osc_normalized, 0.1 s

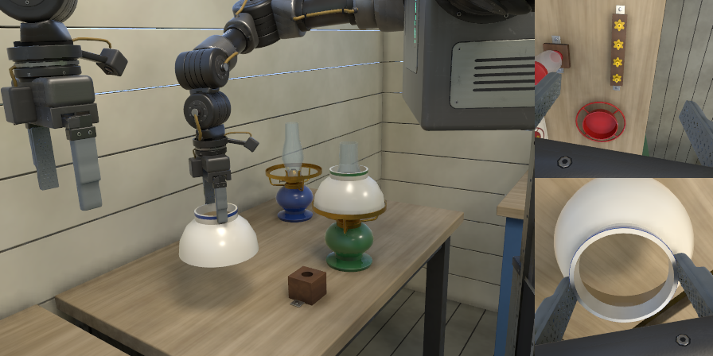R 504 -148 964, 0 0 -100, -53 85 0, 88. L 520 298 1143, 0 0 -100, -82 57 0, 110. Base. Camera 193 747 1279, 21 -94 -26, -98 -20 -5

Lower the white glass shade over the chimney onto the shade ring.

[0.045, -0.122, 0.064, 0.000, 0.000, 0.000, -0.42, 0.000, 0.000, 0.000, 0.000, 0.000, 0.000, -1.00, 0.000, 0.000, 0.000]
